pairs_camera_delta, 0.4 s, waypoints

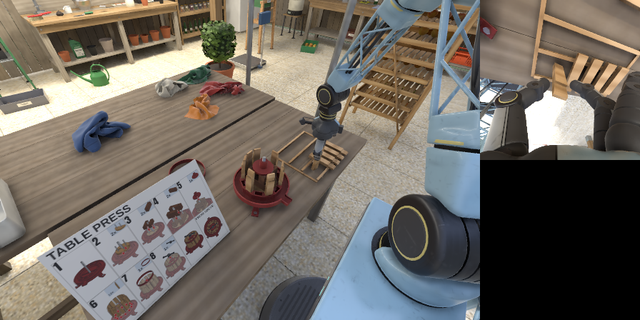R 347 -38 961, 9 71 70, 48 -65 59, 38, tips 0 -32 176, 30 122 160, 0 29 178, -30 124 157. Camera 744, 2 -72 -70

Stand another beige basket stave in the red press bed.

position x=+3 y=-2 z=-8 rotation rx=+2.9 ry=-31.0 rz=-26.2 grip=-1 thumb thumb_x=+0 thumb_y=+0 thumb_z=+0 index index_x=+0 index_y=+4 index_z=-4 middle middle_x=+0 middle_y=-1 middle_z=+0 ring ring_x=+0 ring_y=+0 ring_z=+0
